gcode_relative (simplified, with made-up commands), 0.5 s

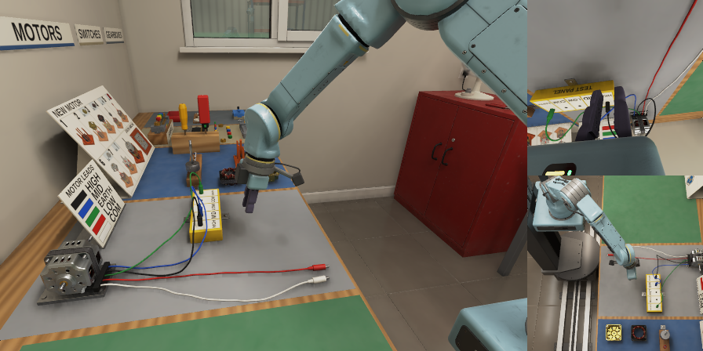R 471 -398 892, 22 5 -97, -11 99 3, 18. Camera 537 134 1231, -16 -88 -44, -98 18 1

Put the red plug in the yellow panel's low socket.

G91 G1 X-47.8 Y52.8 Z-1.1 A-2.1 B19.7 C-1.7 S17.7
